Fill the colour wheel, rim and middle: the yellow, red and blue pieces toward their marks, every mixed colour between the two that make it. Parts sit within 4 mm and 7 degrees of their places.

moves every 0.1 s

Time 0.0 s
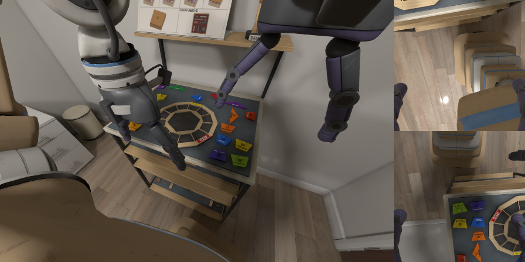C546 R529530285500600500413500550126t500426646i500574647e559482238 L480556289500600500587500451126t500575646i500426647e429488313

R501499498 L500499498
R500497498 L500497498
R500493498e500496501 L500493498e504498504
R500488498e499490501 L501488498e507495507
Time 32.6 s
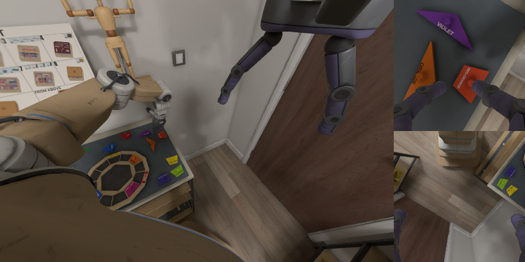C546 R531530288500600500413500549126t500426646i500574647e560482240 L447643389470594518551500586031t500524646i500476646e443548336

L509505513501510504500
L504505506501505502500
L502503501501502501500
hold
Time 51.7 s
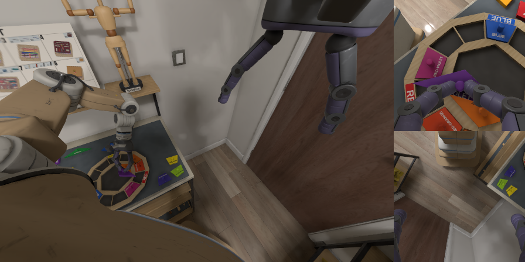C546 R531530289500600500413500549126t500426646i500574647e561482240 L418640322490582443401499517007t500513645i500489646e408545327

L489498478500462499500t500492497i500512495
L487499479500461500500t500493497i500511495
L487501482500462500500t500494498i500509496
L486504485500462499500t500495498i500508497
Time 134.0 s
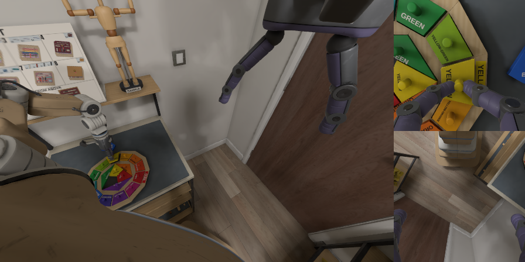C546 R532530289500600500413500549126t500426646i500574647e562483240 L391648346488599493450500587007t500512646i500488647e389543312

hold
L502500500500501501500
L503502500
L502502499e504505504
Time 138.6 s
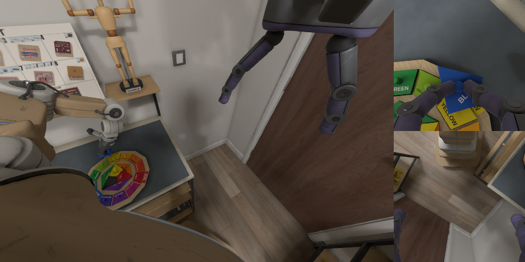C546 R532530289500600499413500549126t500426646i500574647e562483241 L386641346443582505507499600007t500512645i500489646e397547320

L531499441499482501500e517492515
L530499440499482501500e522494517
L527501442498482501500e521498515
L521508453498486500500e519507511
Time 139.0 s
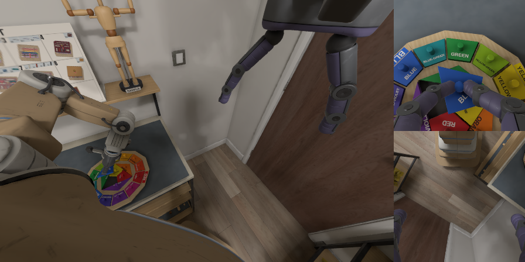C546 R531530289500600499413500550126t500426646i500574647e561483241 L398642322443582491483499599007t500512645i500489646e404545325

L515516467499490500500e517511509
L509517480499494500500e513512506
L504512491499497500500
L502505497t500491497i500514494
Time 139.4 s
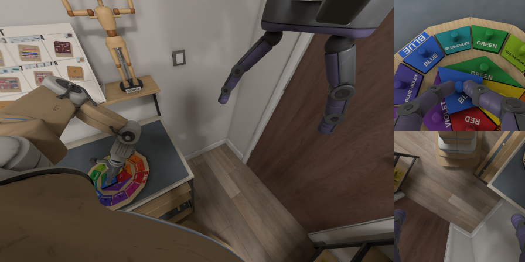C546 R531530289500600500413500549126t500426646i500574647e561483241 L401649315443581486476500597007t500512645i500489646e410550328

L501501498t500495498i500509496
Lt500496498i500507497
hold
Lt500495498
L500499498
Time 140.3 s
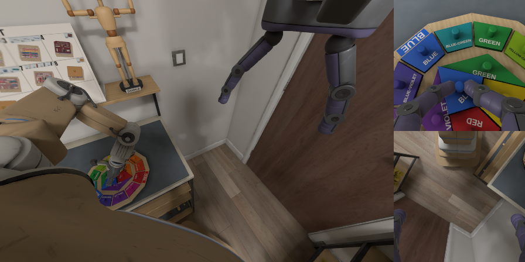C546 R531530289500600500413500549126t500426646i500574647e561483241 L401651315445582486476501597008t500513646i500488646e410551328

L501503499501500500500
L501502499
L500501499
L500500498
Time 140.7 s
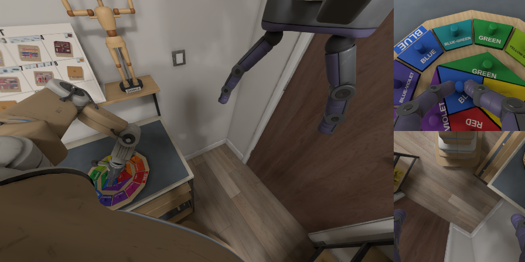C546 R531530289500600500413500549126t500426646i500574647e561483241 L401652315445582486476500597008t500513646i500488646e410552328

hold
hold
hold
L501499499t500497499i500504499
Lt500501500i500501500
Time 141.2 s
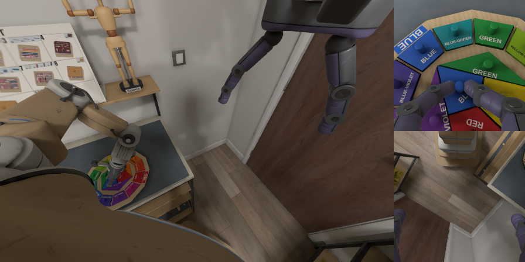C546 R531530289500600500413500549126t500426646i500574647e561483241 L401652315445582486476500597008t500513646i500488646e411552328

Lt500502500i500498500
L501497499t500504500i500496500
L503489500t500510500i500488500
L508480500500500499500t500522500i500477500
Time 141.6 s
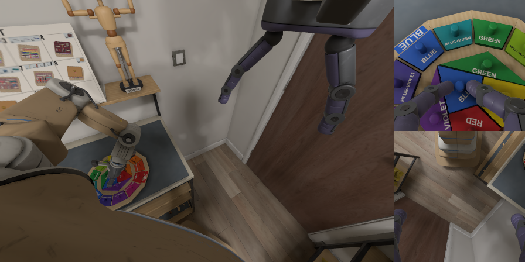C546 R531530289500600500413500549126t500426646i500574647e561483241 L401651315445582486476500597018t500519646i500483647e410551328

L521476503501500497500t500520500i500479500
L532477506501500495500
L537479507501500495500t500504500e519483511
L539480507501500495500e523481512
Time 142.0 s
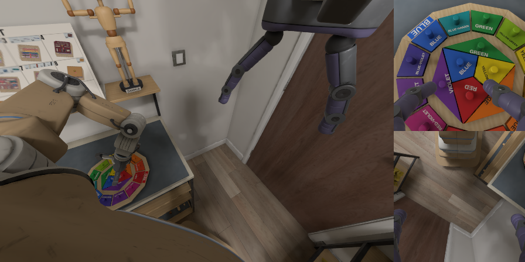C546 R531530289500600500413500550126t500426646i500574647e561483241 L414642318450586488476500597058t500538646i500463647e413544330

L545477509502500494500e525475511
L550474510502499492500e526475508
L553472511502499492500e529471507
L551473510501500492500e527471505
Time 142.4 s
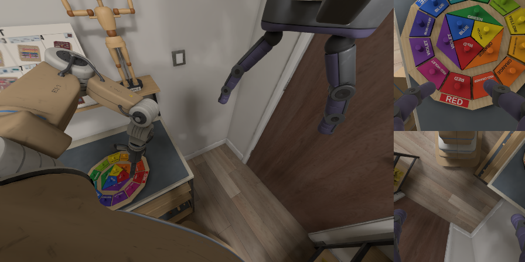C546 R531530289500600500413500550126t500426646i500574647e561483240 L435631322460591491476499597059t500538646i500463647e425533334

L545477508501500493500
L538483507501500494500
L531491506501500495500
L528496505501500495500
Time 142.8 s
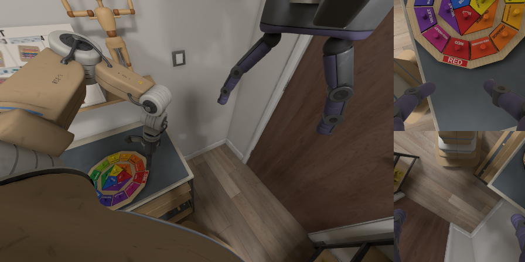C546 R531531289500600500413500550126t500426646i500574647e560483241 L452625326468594492476500597059t500538646i500463647e433527335

L521498503
L513499501501500498500
L507499500
hold
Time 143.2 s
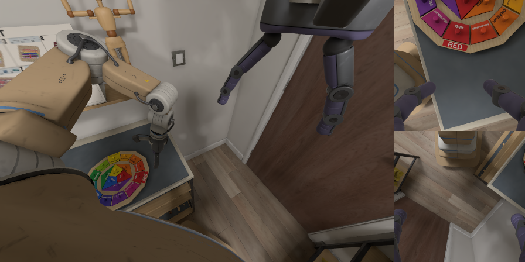C546 R531531289500600500413500549126t500426646i500574647e560483241 L458625327471595493476500597059t500538646i500463647e436527335

hold
hold
hold
hold
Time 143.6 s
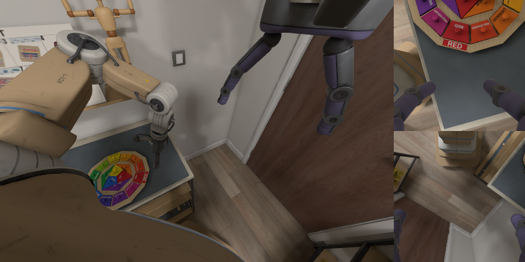C546 R531531289500600500413500549126t500426646i500574647e561483241 L458625328471595493476500597059t500538646i500463647e436527335

hold
hold
hold
hold
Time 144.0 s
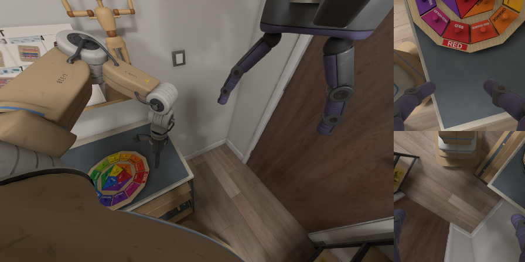C546 R531531289500600500413500549126t500426646i500574647e560483241 L458625328471595493476500597059t500538646i500463647e436527335

done
